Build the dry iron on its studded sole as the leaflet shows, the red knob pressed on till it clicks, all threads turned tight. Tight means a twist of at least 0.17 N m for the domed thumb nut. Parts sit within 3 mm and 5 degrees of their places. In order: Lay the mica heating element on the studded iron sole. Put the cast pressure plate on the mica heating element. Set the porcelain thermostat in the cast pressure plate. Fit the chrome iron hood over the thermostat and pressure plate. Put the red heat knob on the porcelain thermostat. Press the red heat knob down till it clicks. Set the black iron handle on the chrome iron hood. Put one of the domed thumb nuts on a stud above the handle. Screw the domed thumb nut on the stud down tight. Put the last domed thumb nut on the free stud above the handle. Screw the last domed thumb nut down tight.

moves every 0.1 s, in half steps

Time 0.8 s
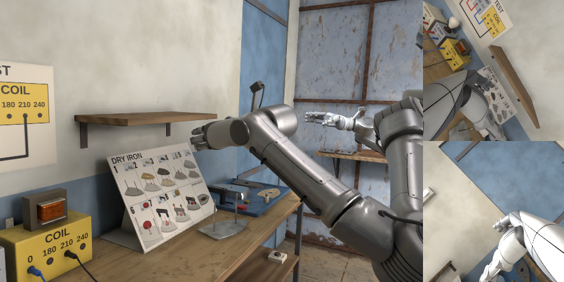C507 R625518627407505463462480590104t509490633i525612635m507613635r489613631e739569581 L505517465498508600595470505104t509510633i525388635m506387635r489387631e577552358

R503460499e499460497 L503458499e500458500
R503468499e496468492 L503468499e504466501
R503484499e496482492 L503484499e506482502
hold
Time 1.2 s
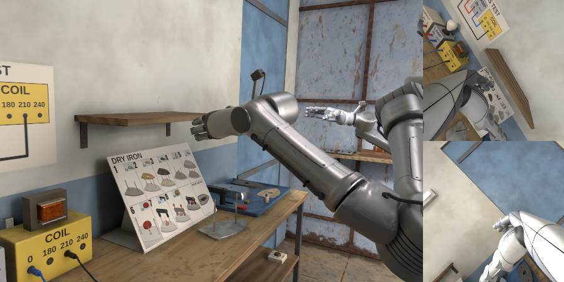C507 R625513627407505463462480590104t509490633i525612635m507613635r489613631e739562580 L505512465497508600595470505104t509510633i525388635m506387635r489387631e578545358

hold
hold
hold
B501500501
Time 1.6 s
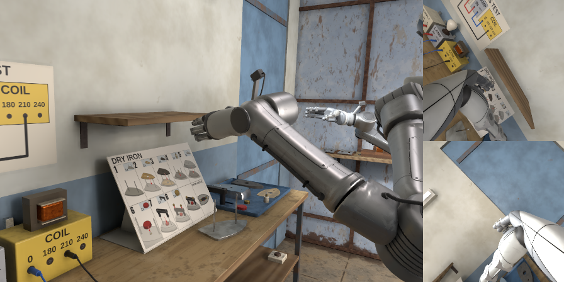C507 R625513627407505463462480590104t509490633i525612635m507613635r489613631e739562579 L505512465498508600595470505104t509510633i525388635m506387635r489387631e578546358

B509503511
B523507527
B536512543
B544514552
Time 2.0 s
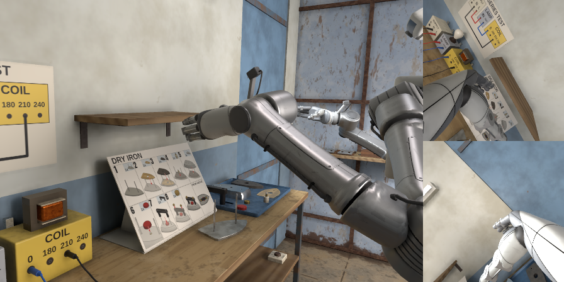C507 R601512629411505454454480587104t509490633i525612635m507613635r489613631e723562589 L497511456488508599594470514104t509510633i525388635m506387635r489387631e578545357

B544515552
L499500497 B536512543
B522507527
hold
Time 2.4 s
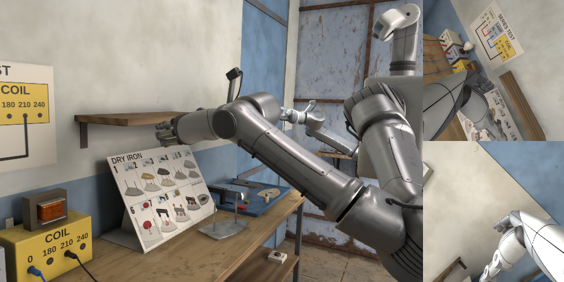C507 R570513628417505445445480581104t509490633i525612635m507613635r489613631e694562604 L484513445478508597592469523104t509510633i525388635m506387635r489387631e578546355

hold
hold
hold
hold
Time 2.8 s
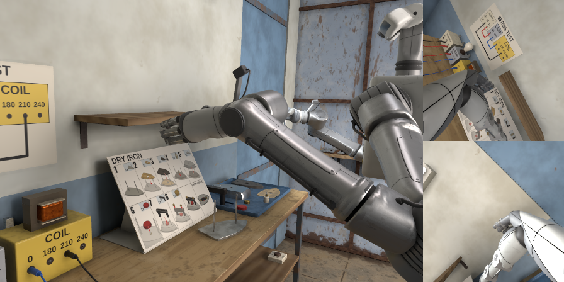C507 R572513628417505445445480581104t509490633i525612635m507613635r489613631e693562604 L487512445478508597592470523104t509510633i525388635m506387635r489387631e579546355

hold
hold
hold
hold
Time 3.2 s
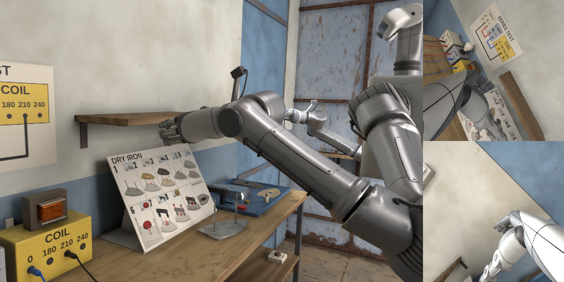C507 R572512628417505445445480581104t509490633i525612635m507613635r489613631e693562604 L486512445478508597592470523104t509510633i525388635m506387635r489387631e578546355

hold
hold
Ri499500500m500495500r500499500
Ri496500500m499469495r499481501
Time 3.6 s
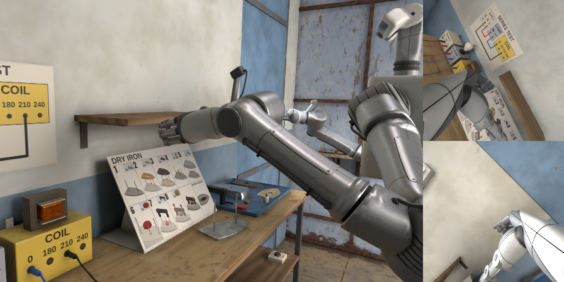C507 R572513628417505445445480581104t509490633i524612635m506609635r489612631e693562604 L486512445478508597592470523104t509510633i525388635m506387635r489387631e578546355

Ri494500500m499443473r499449488
Ri493500499m500446455r500435456
Rm501470454r501455447
Rm501491477r502483460
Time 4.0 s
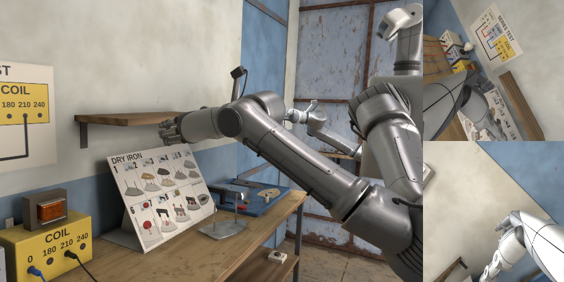C507 R572513628417505445445480581072t509490633i517608636m506548587r488543584e693562604 L486512445478508597592470523104t509510633i525388635m506387635r489387631e578546355

Rm501497492r501498484
Rm500499495r501499493
Rt501503501i500501500r500501495
R503508499503500497500t501507501i500498500
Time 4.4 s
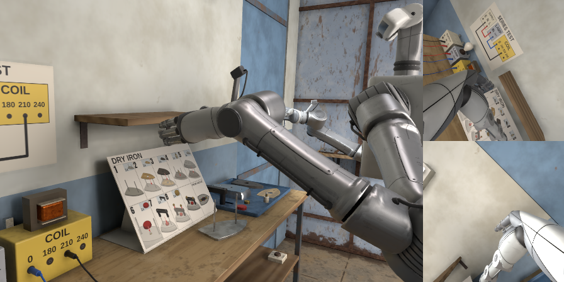C507 R572513628417505445445480581071t509490633i517608636m507547581r489543573e693562604 L486512445478508597592470523104t509510633i525388635m506387635r489387631e578546355

R501520498509500492500t502510501i500495500
R499536497515500486500t502510500i500491500
R497548497519500479500t502509500i500491500
R497558495522500476500t502509498i500490497
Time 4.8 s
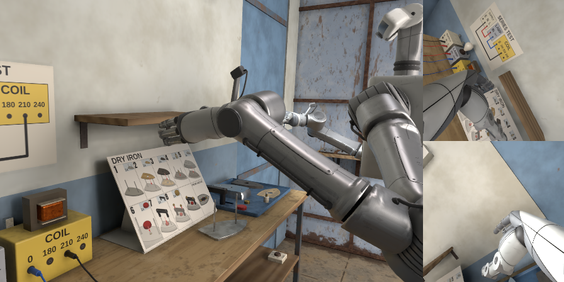C507 R571522628418521447443478579051t511504634i517597636m507547580r489543572e696560605 L486512445478508597592470523104t509510633i525388635m506387635r489387631e578546355

R497564495525498474500t502510494i500490493
R495566496526498472500t503510491i500490491
R495566496526498472500t503510490i500491491
R495566496526498472500t502509494i500495495
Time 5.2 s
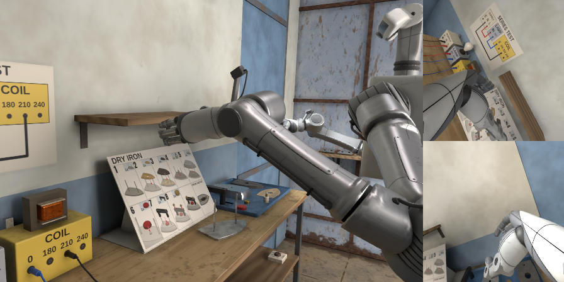C507 R570538627425546452437475574030t514518624i517583625m507547580r489543572e699555607 L486512445478508597592470523104t509510633i525388635m506387635r489387631e578546355

R495566494526498472500t500509500i501491499m500500499r500500498
R495564494524496472500t499496503i500501499m500500501r500500499
R494566494524496472500t500497499i500499499m500500501
R494566494526496471500t500498497i500500499r500500501
